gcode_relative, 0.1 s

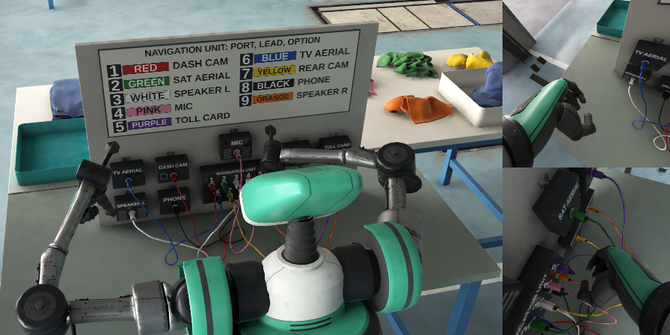R 609 -97 143, 44 37 -82, 1 -91 -41, 10, tips 17 29 106, 18 65 108, 6 43 74, -10 40 66, -22 38 60. L 461 383 248, 12 -40 -91, -61 -75 25, 12, tips 17 -28 106, 17 -66 108, 6 -43 75, -10 -40 66, -21 -39 59. Base. Camera -833 367 1272, 79 -23 -57, -25 -97 3

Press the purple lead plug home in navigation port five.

T1 G91 G1 X5.4 Y3.0 Z-6.1
T2 G91 G1 X0.0 Y0.0 Z0.0 A0.0 B0.0 C0.0 S12.7
